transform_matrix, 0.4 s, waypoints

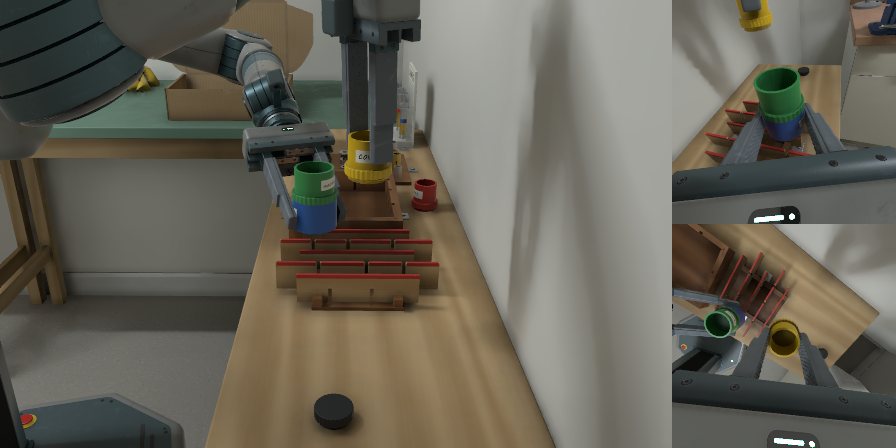R 541 -453 222, 4 1 -100, 19 -98 0, 45. L 506 -333 92, 8 -91 -41, -100 -9 0, 58. Base. Camera 338 -1086 427, 23 88 -41, 97 -25 0
right matrix: 0.981 0.189 0.035 0.541 0.189 -0.982 0.005 -0.453 0.036 0.002 -0.999 0.222; gripper: 0.045
left matrix: 0.038 -0.996 0.082 0.506 -0.406 -0.090 -0.910 -0.333 0.913 0.001 -0.407 0.092; gripper: 0.058
base: 0.000 0.000 0.000

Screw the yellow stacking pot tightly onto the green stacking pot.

right matrix: 0.895 0.445 0.027 0.514 0.444 -0.896 0.017 -0.360 0.031 -0.003 -1.000 0.221; gripper: 0.041
left matrix: 0.038 -0.996 0.083 0.505 -0.405 -0.091 -0.910 -0.333 0.913 0.001 -0.407 0.092; gripper: 0.053
